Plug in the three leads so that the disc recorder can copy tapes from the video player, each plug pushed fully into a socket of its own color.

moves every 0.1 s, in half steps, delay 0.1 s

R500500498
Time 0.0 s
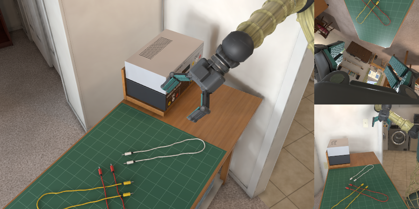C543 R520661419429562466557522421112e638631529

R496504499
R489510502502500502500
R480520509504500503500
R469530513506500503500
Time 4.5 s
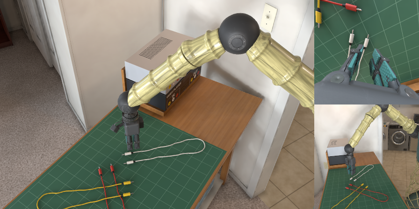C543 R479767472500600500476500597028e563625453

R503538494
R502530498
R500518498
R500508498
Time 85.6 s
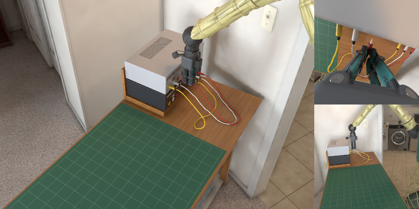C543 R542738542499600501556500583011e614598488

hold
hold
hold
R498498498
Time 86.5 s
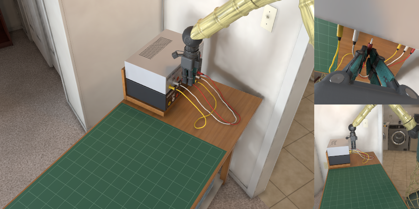C543 R542738542499600501556500583011e614598488

R492502499
R490500500
R491498504
R491498504
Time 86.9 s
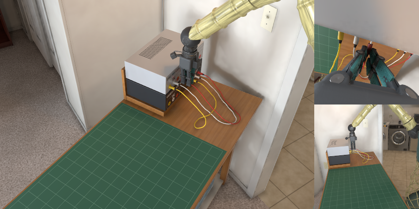C543 R540738542499600501556500583011e613599488

R491498504
R489498504
R489496504
R489496506
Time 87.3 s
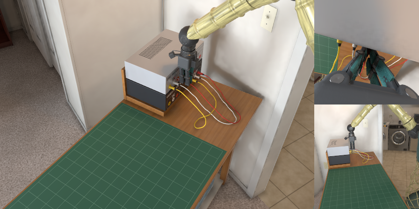C543 R538738543500600500556500583011e611600489

R489496504
R487496506
R484496507
R482498509
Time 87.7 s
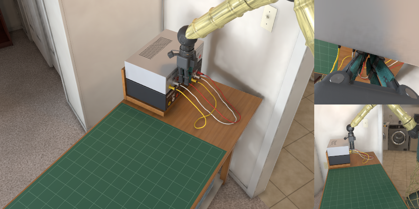C543 R537738544501600500556500583011e610601489

R487498506
hold
R491498504
R493498503
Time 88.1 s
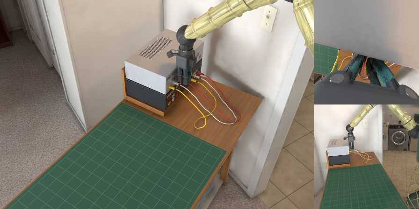C543 R537738544501600500556500583011e610602489

R498496500
hold
hold
R500498498500500500500
hold
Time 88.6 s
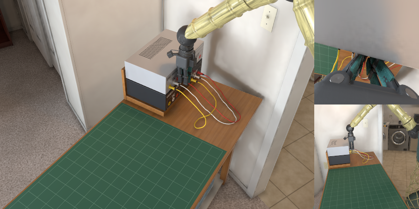C543 R537738544500600500556500583011e610601489

hold
hold
R500498498500500500512
hold
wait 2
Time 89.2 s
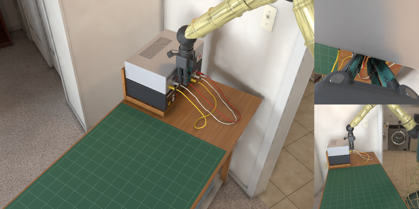C543 R537738544500600500556500583022e610601489

hold
R500494498502500502500
R501486496
R507472493
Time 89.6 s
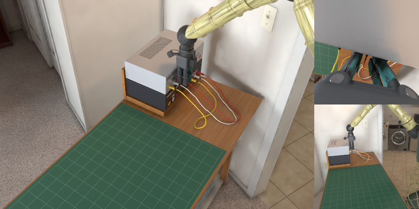C543 R537737544499600501556500583023e611600488

R516460489
R528450481502500502500
R540440471503500505500
R549430466512500512500
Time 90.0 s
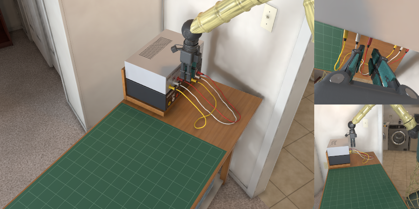C543 R541728541498600502556500583023e616595485

R553426467521500520540
R549428468524500523540
R542436473523500520540
R532452480516500515540
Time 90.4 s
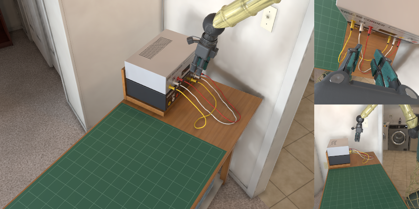C543 R553711533481596519556495583060e637578466

R523464484509500508540
R516478491504500503537
R507486493
R503494496
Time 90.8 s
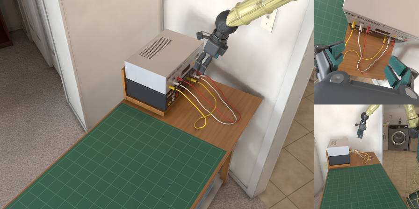C543 R557705531477595523556494582112e643574459

hold
hold
hold
hold
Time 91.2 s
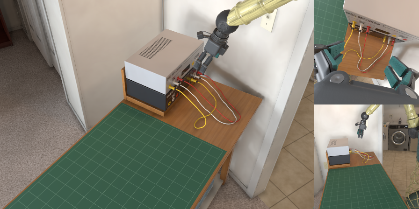C543 R557705531477595523556494582112e643574459

hold
hold
hold
hold
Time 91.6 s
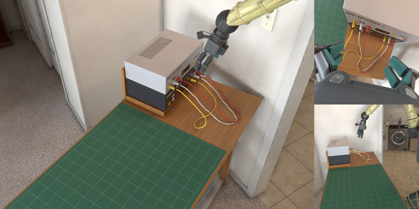C543 R557705531477595523556494582112e643574459

hold
hold
hold
hold
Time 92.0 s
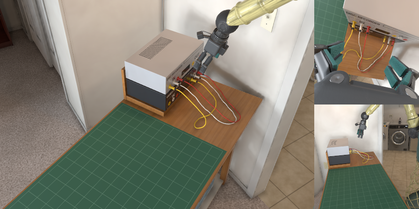C543 R557705531477595523556494582112e643574459

done
